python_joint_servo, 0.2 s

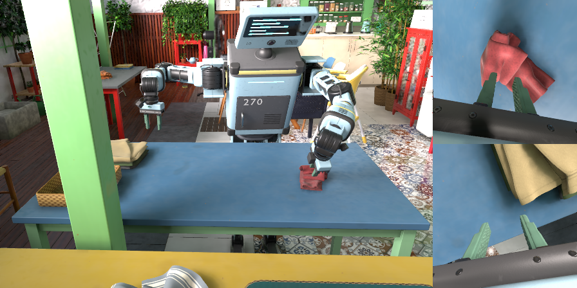R joints 117 134 -91 134 89 -89 17, 160 -545 129, 1 -1 -100, -30 -95 0, 52. L joints 115 8 -115 43 -54 102 -57, 542 136 63, -57 0 -82, 82 2 -57, 28. Torso joints 410. Base. Camera 1696 -282 663, -92 3 -38, 3 100 -2
right.servo_j([2.037, 2.347, -1.589, 2.337, 1.550, -1.552, 0.300])
right.gripper.move(0.052)
left.servo_j([2.002, 0.138, -2.000, 0.748, -0.948, 1.778, -1.002])
left.gripper.move(0.028)
torso.move(0.410)
base.move(0.000, 0.000, 0.000)

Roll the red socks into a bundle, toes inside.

left.servo_j([2.021, 0.158, -1.996, 0.795, -0.954, 1.751, -0.983])
